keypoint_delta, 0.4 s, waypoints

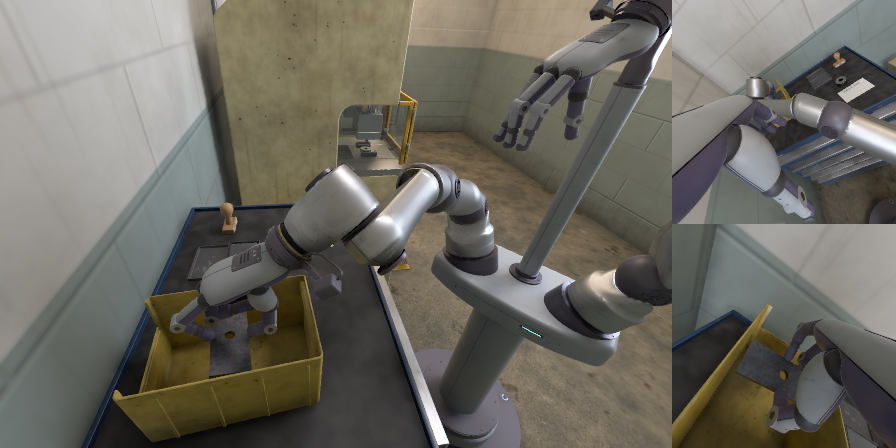R -133 382 260, -15 98 -9, -97 -16 -18, 16, tips 17 24 117, 26 80 114, 6 32 80, -11 28 71. L 318 135 456, 0 100 0, 96 0 28, 106, tips 17 12 136, 28 -115 137, 6 -116 138, -18 -116 134. Camera 1437, 2 57 82, 100 -4 0

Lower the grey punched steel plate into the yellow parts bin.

R491553500514498501541508507t502521491i498480488m500500500r500500500 L500500500
